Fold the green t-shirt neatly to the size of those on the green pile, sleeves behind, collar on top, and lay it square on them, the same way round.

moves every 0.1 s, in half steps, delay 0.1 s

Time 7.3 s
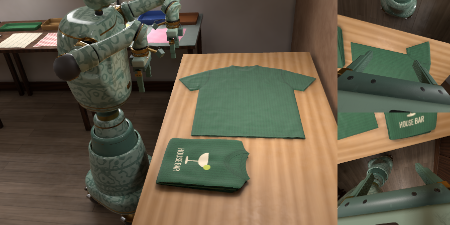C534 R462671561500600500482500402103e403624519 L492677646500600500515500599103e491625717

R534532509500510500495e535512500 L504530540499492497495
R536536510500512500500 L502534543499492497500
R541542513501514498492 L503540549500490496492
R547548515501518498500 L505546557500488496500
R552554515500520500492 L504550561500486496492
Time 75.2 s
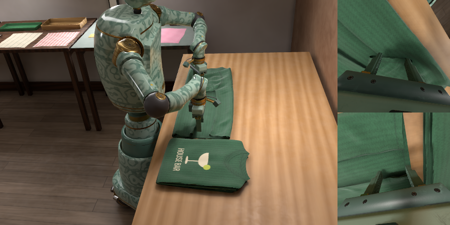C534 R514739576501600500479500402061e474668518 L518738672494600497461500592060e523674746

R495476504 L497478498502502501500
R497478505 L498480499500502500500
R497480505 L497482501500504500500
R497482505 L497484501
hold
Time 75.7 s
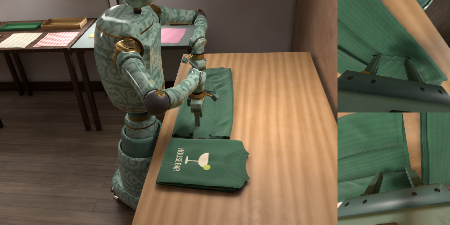C534 R513732577501600500479500402061e474665517 L517732672494600497464500593060e525670745

R500496500
hold
hold
B500502499
B498507496
B495514491
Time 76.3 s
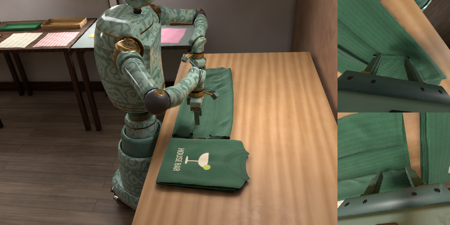C534 R513731578500600500479500402061e474665518 L517731672494600498465500594060e526670746

B493522486
B491530482
B489536478
B487541475
B486545472
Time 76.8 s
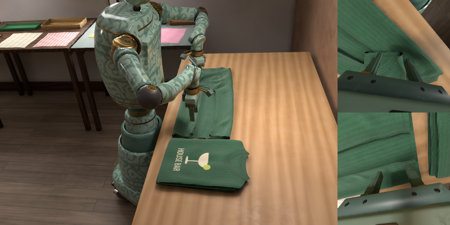C534 R508731586500600500474500404061e466665528 L517731681494600498470500595060e529670753

B485549470
R499498502 B484551469
B484552468
B484552468
B485550469
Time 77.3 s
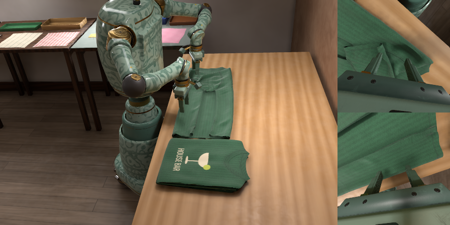C534 R496731608500600500462500408061e446665558 L517731700494600499481500598060e539670772

L500498500 B486547472
B487543474
B488538477
B489532480
B492525485
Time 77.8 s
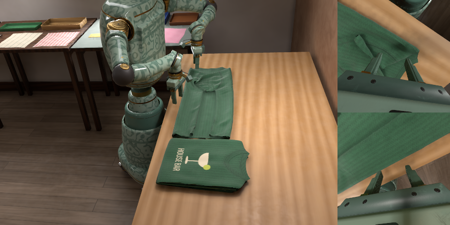C534 R489731626500600500453500412061e435665580 L519731716493600499491500600060e547670785

B494518489
B497510494
hold
hold
hold
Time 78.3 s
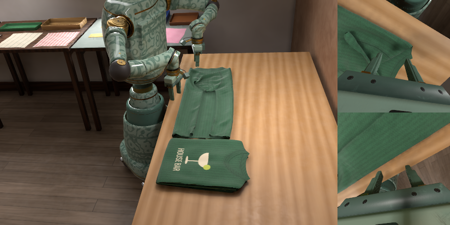C534 R487731631500600500451500413061e433665585 L519731720493600499494500600060e549670788

hold
hold
R510500513500502500497 L524498507500512500500
R521500527500502500495 L548496513499526497497
R531498538499504502500 L561496516499532497500
